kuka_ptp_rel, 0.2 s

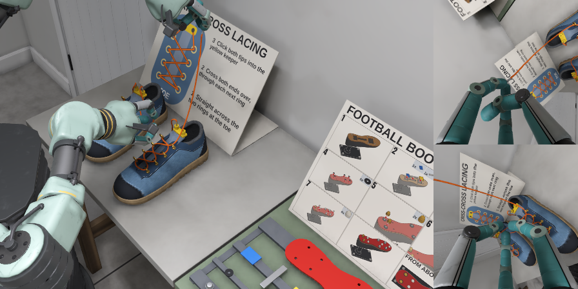R joints 110 39 -90 125 -128 58 54, 506 -5 229, 55 62 -55, -56 -22 -80, 11, tips 0 -13 147, 12 7 147, -12 7 147. L joints 139 -1 -117 50 -106 106 -147, 631 65 416, 59 24 -77, -70 -33 -64, 10, tips 0 -28 100, 5 -3 145, -4 -3 145. Torso joints 199. Base. Camera 533 -887 1000, 10 71 -70, 99 -14 0

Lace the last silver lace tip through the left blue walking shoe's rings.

R: GRIP(10.7)
L: PTP_REL {A1 -3.25, A2 1.42, A3 3.69, A4 -0.44, A5 2.39, A6 -1.85, A7 6.32}
L: GRIP(21.1)
